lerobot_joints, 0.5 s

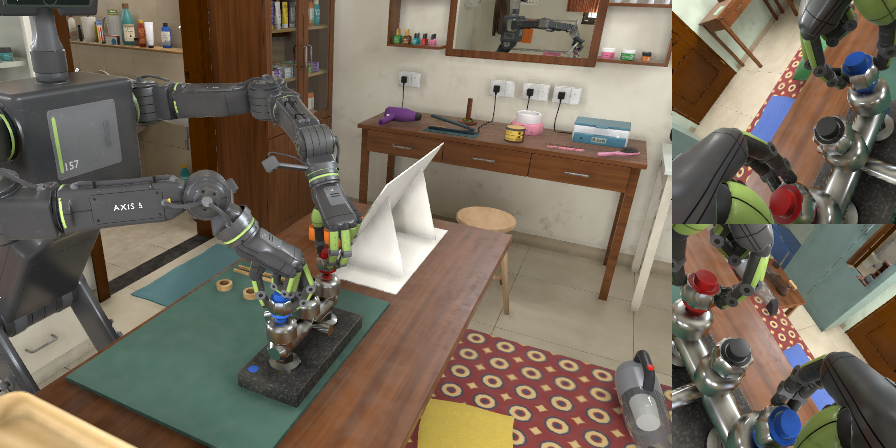R joints 85 28 -83 70 76 -56 13, 647 -98 175, 1 1 -100, 85 52 1, 33, tips 15 21 124, 25 70 126, 7 70 125, -10 43 56, -22 42 51. L joints 97 22 -103 66 94 -48 14, 644 71 181, -5 -1 -100, -85 53 4, 34, tips 15 -20 124, 24 -68 125, 6 -69 125, -10 -43 56, -22 -42 51. Torso joints 446. Base. Camera 1076 -746 652, -42 82 -40, 88 47 3
{"right_j1.pos": 84.6, "right_j2.pos": 27.5, "right_j3.pos": -82.7, "right_j4.pos": 69.9, "right_j5.pos": 76.4, "right_j6.pos": -55.6, "right_j7.pos": 12.9, "right_grip.pos": 35, "right_thumb_x.pos": 15.1, "right_thumb_y.pos": 21.4, "right_thumb_z.pos": 124.1, "right_index_x.pos": 24.6, "right_index_y.pos": 69.5, "right_index_z.pos": 125.5, "right_middle_x.pos": 6.7, "right_middle_y.pos": 69.6, "right_middle_z.pos": 125.2, "right_ring_x.pos": -9.9, "right_ring_y.pos": 43.1, "right_ring_z.pos": 55.8, "right_little_x.pos": -21.8, "right_little_y.pos": 41.8, "right_little_z.pos": 51.1, "left_j1.pos": 96.5, "left_j2.pos": 22.3, "left_j3.pos": -102.9, "left_j4.pos": 65.9, "left_j5.pos": 93.7, "left_j6.pos": -48.2, "left_j7.pos": 13.6, "left_grip.pos": 35, "left_thumb_x.pos": 14.6, "left_thumb_y.pos": -19.6, "left_thumb_z.pos": 124.4, "left_index_x.pos": 23.8, "left_index_y.pos": -68.3, "left_index_z.pos": 125.4, "left_middle_x.pos": 5.8, "left_middle_y.pos": -68.7, "left_middle_z.pos": 125.1, "left_ring_x.pos": -10.0, "left_ring_y.pos": -43.2, "left_ring_z.pos": 55.9, "left_little_x.pos": -21.9, "left_little_y.pos": -42.0, "left_little_z.pos": 51.0, "t1.pos": 445.6, "forward.pos": 0.0, "left.pos": 0.0, "turn_left.pos": 0.0}

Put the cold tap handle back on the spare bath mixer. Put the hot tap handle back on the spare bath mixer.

{"right_j1.pos": 82.1, "right_j2.pos": 27.0, "right_j3.pos": -82.9, "right_j4.pos": 68.4, "right_j5.pos": 75.3, "right_j6.pos": -53.4, "right_j7.pos": 12.1, "right_grip.pos": 18, "right_thumb_x.pos": 17.2, "right_thumb_y.pos": 55.4, "right_thumb_z.pos": 112.1, "right_index_x.pos": 21.7, "right_index_y.pos": 53.1, "right_index_z.pos": 120.5, "right_middle_x.pos": 5.6, "right_middle_y.pos": 53.0, "right_middle_z.pos": 118.2, "right_ring_x.pos": -10.3, "right_ring_y.pos": 42.7, "right_ring_z.pos": 55.9, "right_little_x.pos": -21.2, "right_little_y.pos": 41.1, "right_little_z.pos": 51.3, "left_j1.pos": 93.9, "left_j2.pos": 21.7, "left_j3.pos": -103.1, "left_j4.pos": 64.7, "left_j5.pos": 92.4, "left_j6.pos": -46.4, "left_j7.pos": 13.2, "left_grip.pos": 19, "left_thumb_x.pos": 17.6, "left_thumb_y.pos": -54.6, "left_thumb_z.pos": 112.4, "left_index_x.pos": 21.3, "left_index_y.pos": -50.9, "left_index_z.pos": 119.9, "left_middle_x.pos": 5.8, "left_middle_y.pos": -52.2, "left_middle_z.pos": 118.6, "left_ring_x.pos": -10.3, "left_ring_y.pos": -42.8, "left_ring_z.pos": 56.0, "left_little_x.pos": -21.3, "left_little_y.pos": -41.7, "left_little_z.pos": 51.3, "t1.pos": 445.5, "forward.pos": 0.0, "left.pos": 0.0, "turn_left.pos": 0.0}
